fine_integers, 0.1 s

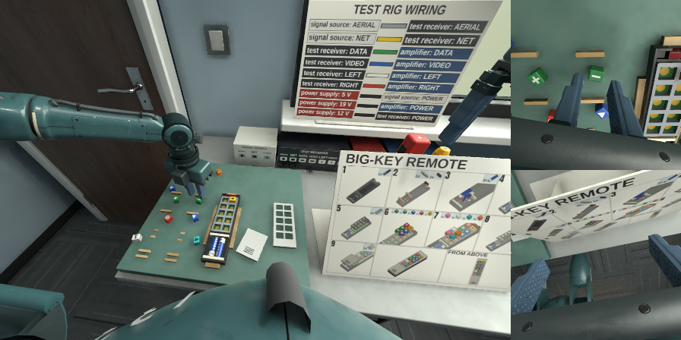R 379 -307 346, 1 1 -100, 0 -100 -1, 110. L 442 223 74, 0 1 -100, -25 -97 -1, 27. Base. Camera 111 10 496, 72 9 -68, 12 -99 0
37871,-30715,34614,-31330,5,-99,11000,44169,22279,7354,-31100,4000,70,2715,0,0,0

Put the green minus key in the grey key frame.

37874,-30715,34619,-31330,4,-103,11000,44169,22279,6054,-31117,3864,71,2715,-1,2,2
